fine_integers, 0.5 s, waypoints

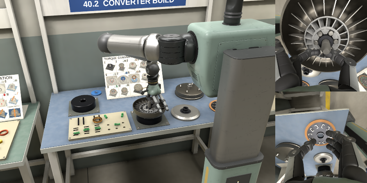R 400 -329 123, -3 14 -99, -100 -1 3, 27, tips 0 -23 145, 23 22 146, 0 21 146, -23 22 146. L 399 213 71, -7 -1 -100, 93 35 -7, 5, tips 0 14 130, 23 -104 128, 0 -9 131, -23 -103 128. Base. Camera -803 555 827, 87 -18 -47, -21 -98 -2
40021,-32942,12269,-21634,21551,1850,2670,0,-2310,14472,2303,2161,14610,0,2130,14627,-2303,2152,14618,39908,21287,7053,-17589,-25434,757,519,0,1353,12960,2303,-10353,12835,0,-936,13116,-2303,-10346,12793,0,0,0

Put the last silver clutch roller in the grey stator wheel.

40075,-32929,12262,-21641,21556,1841,2634,0,-2320,14481,2303,2171,14604,0,2077,14561,-2303,2162,14614,39908,21287,9553,-17549,-25376,893,808,0,1454,12961,2303,-10347,12846,0,-1135,13146,-2303,-10339,12819,-13,-8,-1
